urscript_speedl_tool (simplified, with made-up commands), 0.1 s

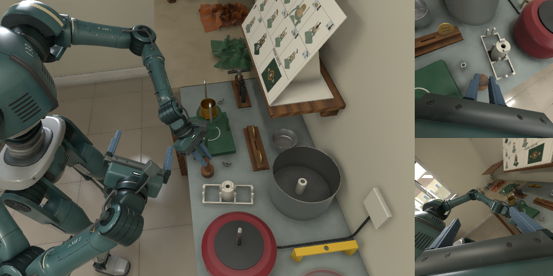R -178 561 425, 3 16 99, 90 43 -10, 110. L -55 878 592, 48 82 -31, -54 0 -84, 21. Base. Camera 965, -5 79 61, 100 6 0

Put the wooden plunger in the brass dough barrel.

right: speedl(in_tool([0.000, 0.000, 0.000, 0.00, 0.00, 0.00]), a=5)
right: rq_move(0)
left: speedl(in_tool([0.061, -0.004, -0.111, -0.01, -0.08, -0.06]), a=5)
left: rq_move(255)
set_base([0.000, 0.000, 0.00])
